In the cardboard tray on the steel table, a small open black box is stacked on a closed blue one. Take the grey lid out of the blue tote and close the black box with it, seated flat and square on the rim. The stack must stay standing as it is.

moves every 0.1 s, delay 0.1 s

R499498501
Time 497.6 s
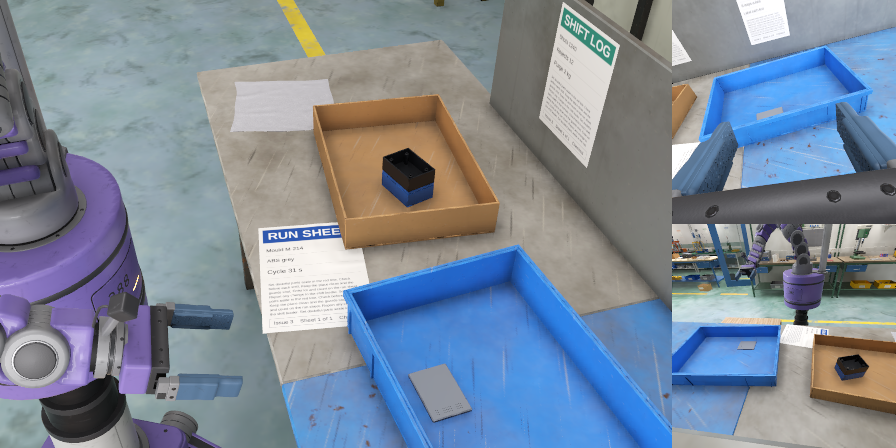C540 R467668392593530520521503402094e365608384

B501503504
R499499501 B502511516
B503522531
B504532545
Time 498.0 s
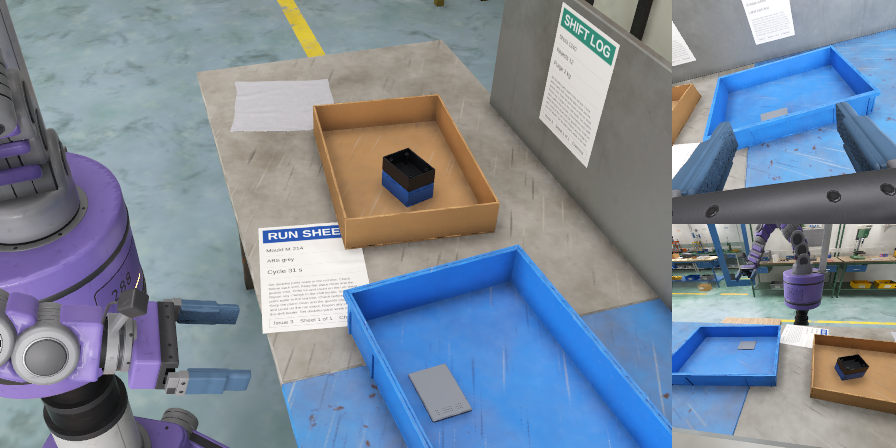C540 R470668397592530524524503403094e368607385

B505541556
B506547566
B506549570
B506549571
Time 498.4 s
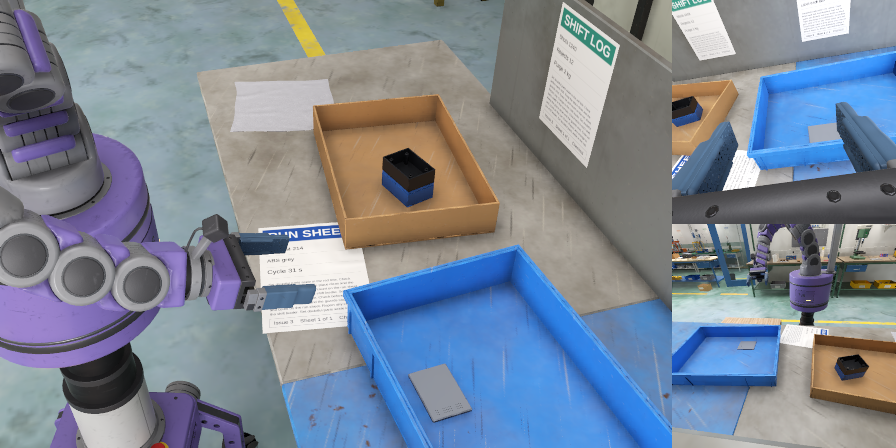C540 R487668436587530540541503409094e386608403

B506547568
B505542562
B504535552
B504526539
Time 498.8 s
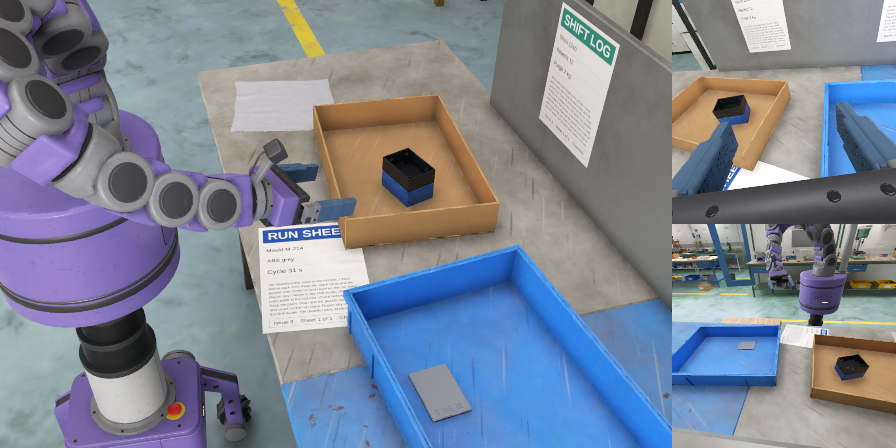C540 R497668479577530556558502419094e406607427

B503517525
hold
hold
hold
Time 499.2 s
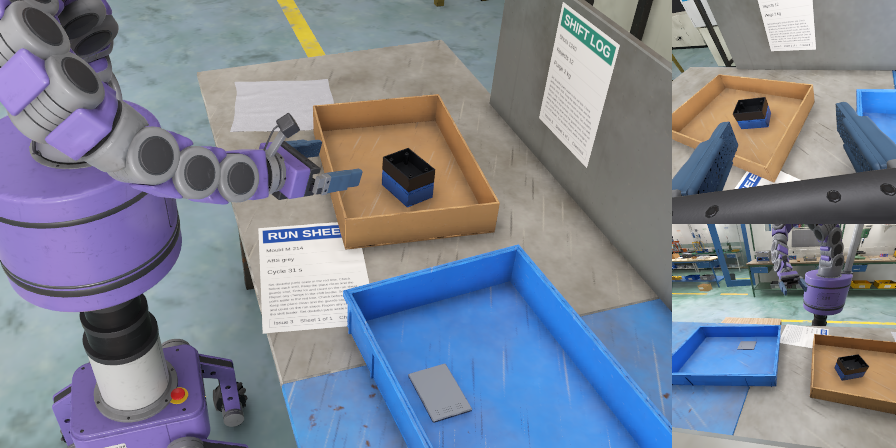C540 R499668492574530560563502422094e413607438

hold
hold
hold
hold
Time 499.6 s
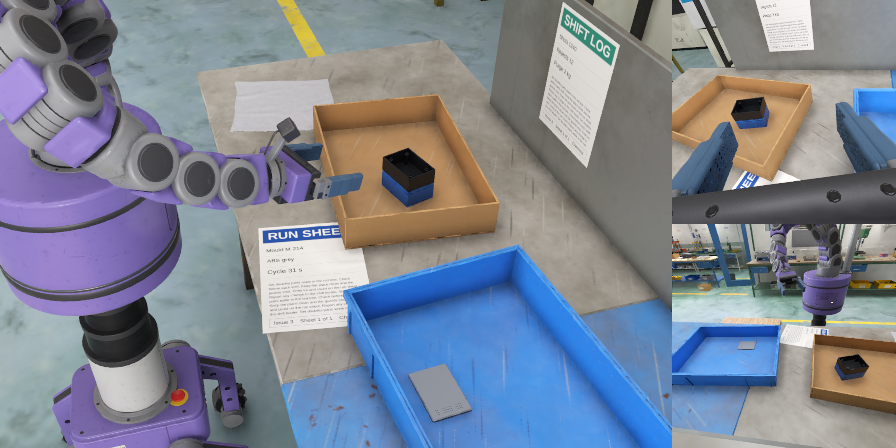C540 R499668491574530560563503422094e413608437

hold
hold
hold
R503500496499502501494
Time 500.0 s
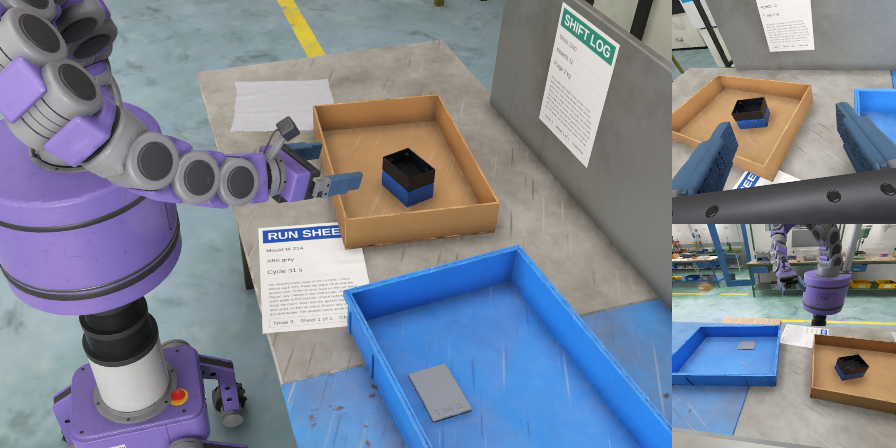C540 R499668491574530560563503422094e412608438

R508502490497504503500
R514506481495507507500
R520509474494510510500
R523510471494513510500
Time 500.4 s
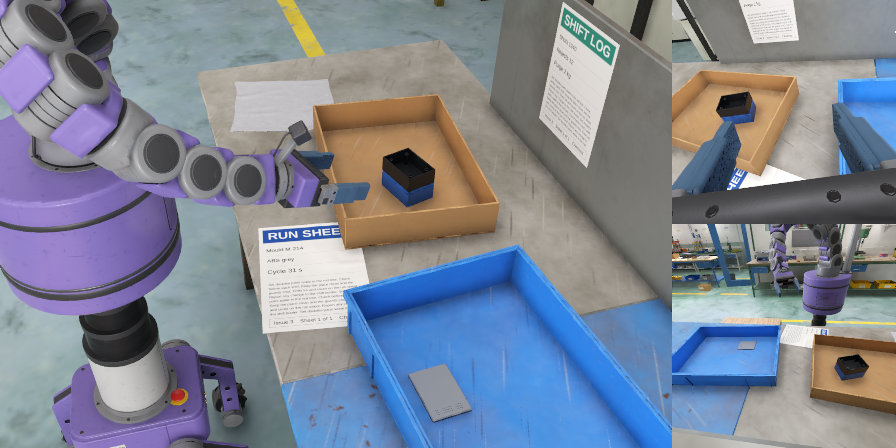C540 R504670485576539553556503417088e415605439

R523510471494514510500
R521511470494515511500
R521511472494516511500
R519511474495516511500
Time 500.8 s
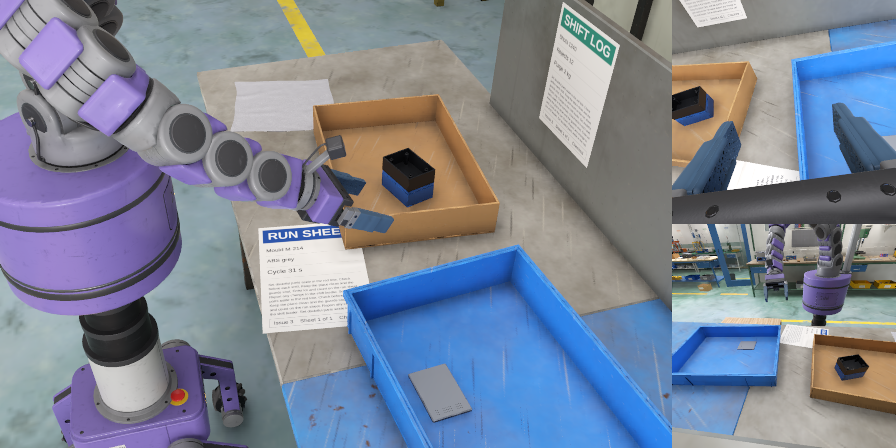C540 R514676471577554534538504408088e423599442

R518511474496516511500
R517510475497517510500
R515511477497518509500
R513511480498517508500
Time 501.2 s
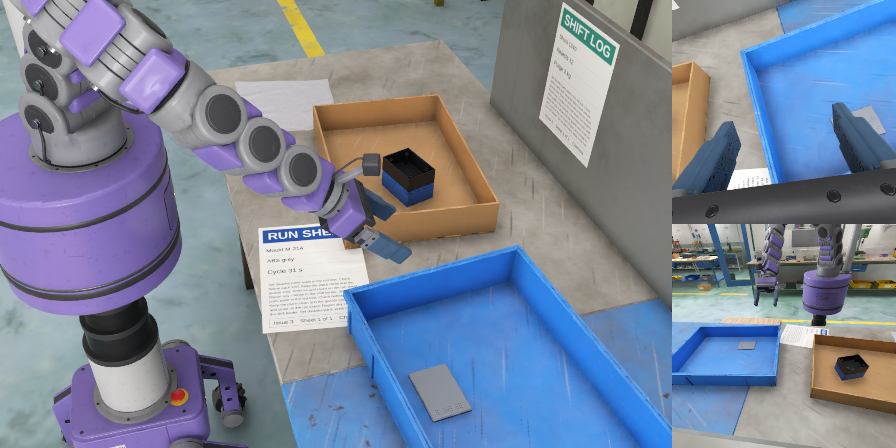C540 R523681460573567514515505401088e434596447

R512511480499517508500
R511510481499518508500
R510510483499518507500
R509510485499518507500
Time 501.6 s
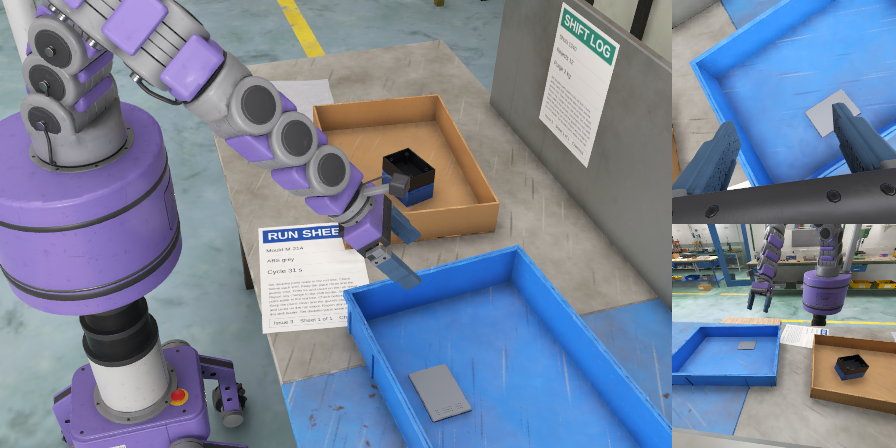C540 R529686451566575496489505401088e444595453

R509509485500519506500
R508509487500519505500
R505510489500519505500
R505510490500519504500
